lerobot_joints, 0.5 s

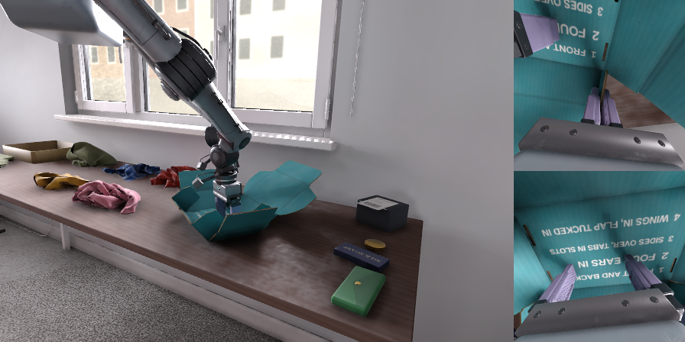R joints 46 5 -95 59 -52 -34 112, 396 3 16, 7 3 -100, -37 93 0, 90. L joints 34 31 -75 86 -47 -56 132, 423 154 63, 27 9 -96, -30 95 0, 7. Torso joints 574. Base. Camera 306 -902 387, 19 96 -23, 98 -18 4
{"right_j1.pos": 45.7, "right_j2.pos": 5.4, "right_j3.pos": -95.1, "right_j4.pos": 59.4, "right_j5.pos": -51.8, "right_j6.pos": -34.1, "right_j7.pos": 111.8, "right_grip.pos": 96, "left_j1.pos": 33.9, "left_j2.pos": 31.4, "left_j3.pos": -75.1, "left_j4.pos": 86.3, "left_j5.pos": -47.0, "left_j6.pos": -56.2, "left_j7.pos": 132.5, "left_grip.pos": 7, "t1.pos": 574.4, "forward.pos": 0.0, "left.pos": 0.0, "turn_left.pos": 0.0}

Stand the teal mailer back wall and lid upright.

{"right_j1.pos": 45.3, "right_j2.pos": 5.3, "right_j3.pos": -95.6, "right_j4.pos": 59.2, "right_j5.pos": -50.5, "right_j6.pos": -34.4, "right_j7.pos": 111.5, "right_grip.pos": 96, "left_j1.pos": 30.0, "left_j2.pos": 30.0, "left_j3.pos": -77.2, "left_j4.pos": 89.7, "left_j5.pos": -46.3, "left_j6.pos": -62.9, "left_j7.pos": 138.6, "left_grip.pos": 5, "t1.pos": 572.3, "forward.pos": -0.2, "left.pos": -0.1, "turn_left.pos": 0.0}
